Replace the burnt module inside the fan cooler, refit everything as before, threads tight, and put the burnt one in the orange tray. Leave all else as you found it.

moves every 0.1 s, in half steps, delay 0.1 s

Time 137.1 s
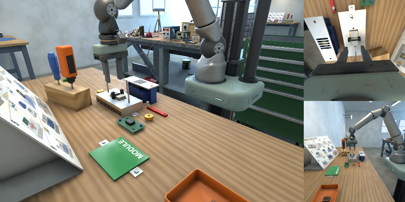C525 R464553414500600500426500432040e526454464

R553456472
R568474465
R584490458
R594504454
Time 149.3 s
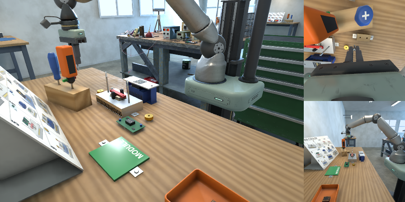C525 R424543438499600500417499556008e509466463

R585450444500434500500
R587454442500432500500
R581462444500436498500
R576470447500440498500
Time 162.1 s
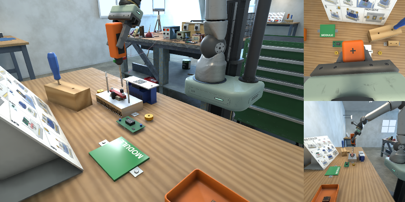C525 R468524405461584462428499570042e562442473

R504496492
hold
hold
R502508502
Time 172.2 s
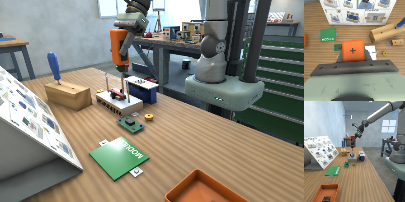C525 R471529402457581460432499573042e562442473

hold
hold
R498516502
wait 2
R498508502500498498500
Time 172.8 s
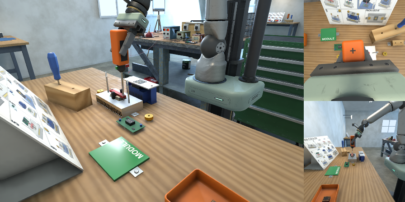C525 R471529402457581459431499572042e562442473

R498500502500494498500
R498490500
R500476500500496500500
R502468498498494502500
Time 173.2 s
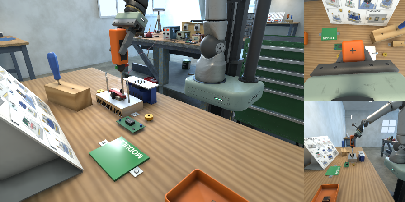C525 R470528402459581458428500570042e562442473

R502470494496492504500
R507484484492482508500
R511500478485472511500
R511510474481466513500
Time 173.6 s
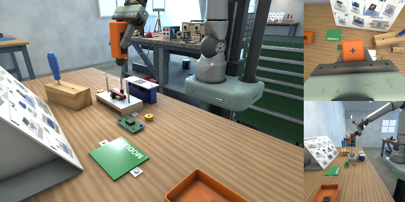C525 R471523400461577450421500561042e564442474

R511514474479464511500
R511514474479464511500
R511516472477464511500
R515524473476462509500
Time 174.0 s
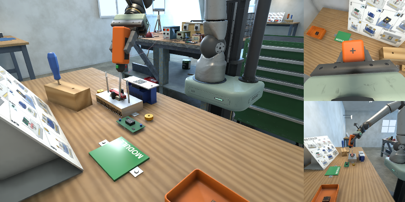C525 R474526394471565429408500538042e560442473

R511532480482472507500
R504538492490486506500
R504532504
R505520514500498500500
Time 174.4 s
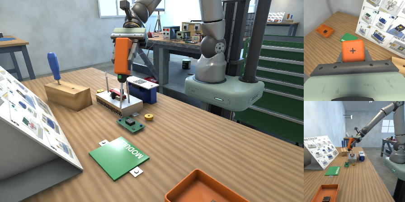C525 R476534390482555418402499522042e550444470

R505510518
R503508516
R501506512
R502500504
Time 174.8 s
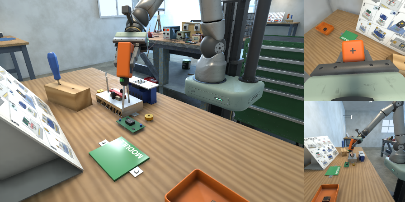C525 R477537394482555418402500521042e548444470

hold
hold
R497492484
R491484468
R486480463500502500500
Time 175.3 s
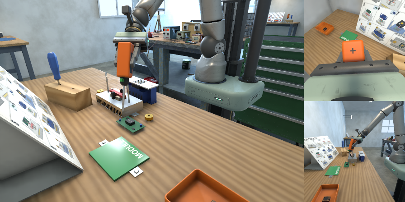C525 R476536393482555418402500521042e548445470

R477478471502504500500
R462478490506506498500
R447478512508510496500
R428474533512514497500
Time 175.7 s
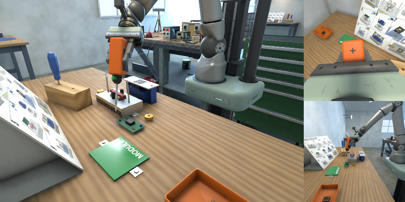C525 R471532387480557421403500524042e547445469

R412470544516518497500
R402468550518522495500
R402468552518522493500
R404468552516520493500
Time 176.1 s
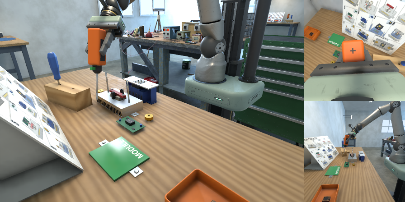C525 R452526396473567431407500536042e543446468

R404468552516520493500
R412470546514520493500
R426476539512518493500
R445492530510512494500
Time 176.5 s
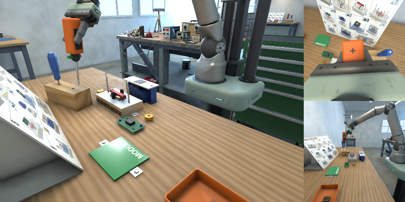C525 R431519407468577445413500550042e534450465

R461508520506508496500
R479520513
R490526508502502500500
R498518502
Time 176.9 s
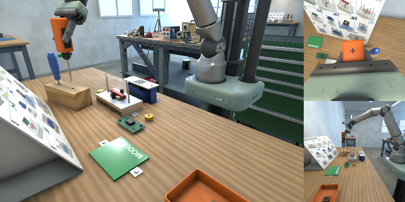C525 R422520412467581451417500556042e527454462

hold
hold
hold
R500512502498500500500
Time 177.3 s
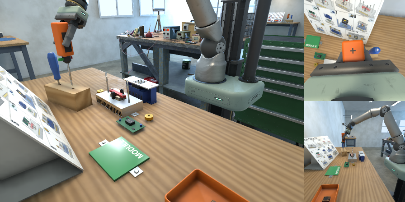C525 R422523412467581452417500556042e526454462

R502526504
R502538502
R502544500
R502552500
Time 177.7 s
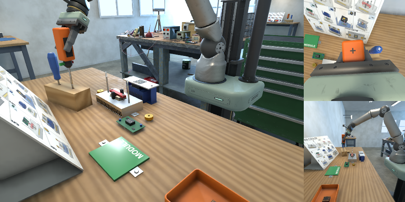C525 R422528413467581451417500556042e525455462

R500552502
R500542502
R500530500
R502514500
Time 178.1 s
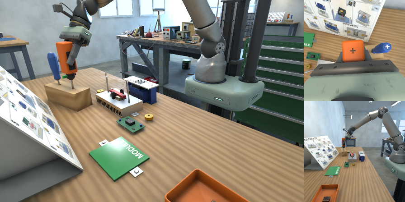C525 R422540413467581451417500556042e521457462

R502502502
hold
R500498502
R500500502500500500524
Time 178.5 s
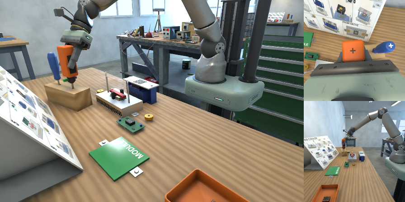C525 R422542413467581451417500556042e521457462

hold
R500500500
hold
hold
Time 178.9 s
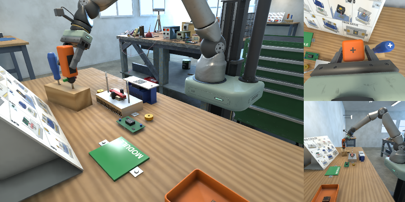C525 R422541413467581451417500556066e521457462

hold
R517492523
R532484545
R532480549
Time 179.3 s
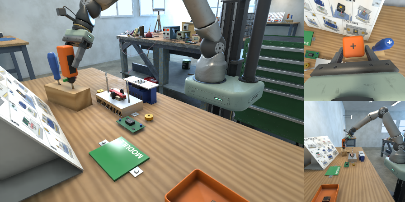C525 R424540416467581451417500556066e523456463

R524484535
R519468523500498498500
R519446513502496498500
R526434499506490496500
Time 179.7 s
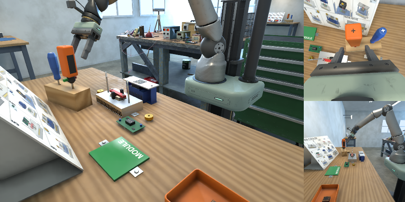C525 R430534423468581451417501555066e529451468

R539432486508480494500
R551446470512470493500
R560464455518460493500
R571484433522450493500
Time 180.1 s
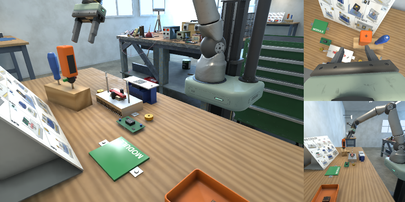C525 R439521419480586453408500539066e536449468

R580502421526442493500
R584514416530438497500
R582522418530438501500
R573528423526442503500
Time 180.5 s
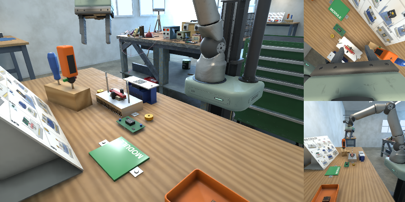C525 R457521401501595468400499495066e536450462

R565536429524446505500
R559546435522452507500
R553554442518458507500
R542562452516464507500
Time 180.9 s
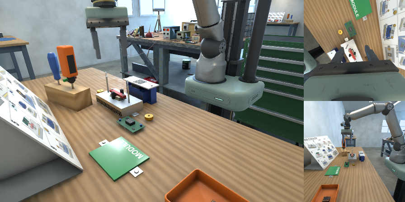C525 R471530386506599488410500457066e534453452

R536572458512468509500
R532582463510474508500
R523588473508480506500
R515594481506486504500
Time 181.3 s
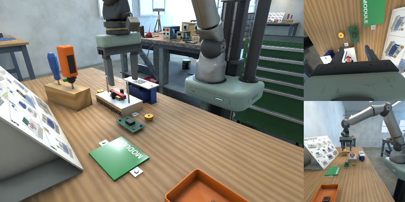C525 R479547377502600498422500437066e533456444

R511594486502490502500
R506578492
R502554498500498502500
R500528500
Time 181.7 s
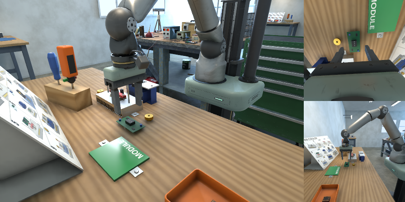C525 R481566374500600500426500432066e529462437

hold
hold
hold
R500520500500502500468
R500542500500504500500
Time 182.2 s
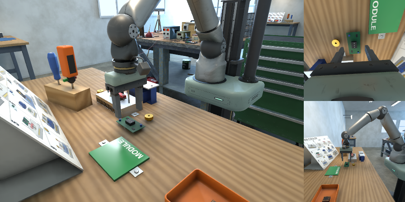C525 R481568374500600500427500432066e528463436

R500544500
R500534500
R500518500
hold
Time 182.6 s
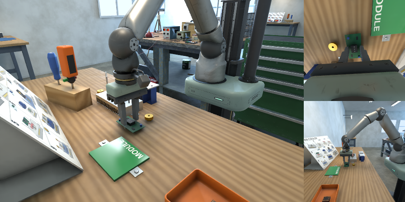C525 R481577374500600500426500433034e526466433

R500500500
hold
hold
hold
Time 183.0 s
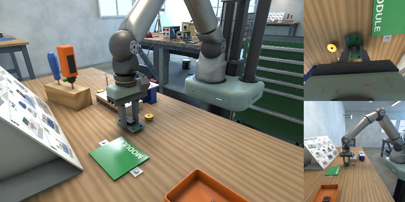C525 R481578374500600500426500433034e526466433

R500500500500500500466
hold
hold
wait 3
R500466500
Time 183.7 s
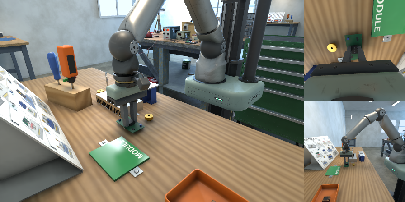C525 R481578374500600500426500433019e526466433

R500428500
R500398500
R498386502
R495388514
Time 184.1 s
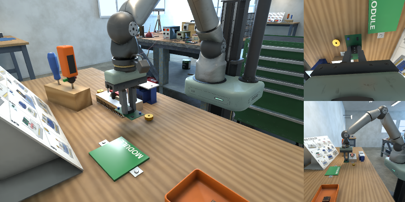C525 R481564374499600500426499433019e529461437

R489398528
R480416545
R473432563
R466450581500498498500
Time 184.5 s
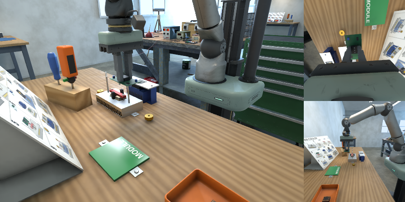C525 R478541380499600500426499433019e535455446

R462466592
R462490592
R466512583
R473536565
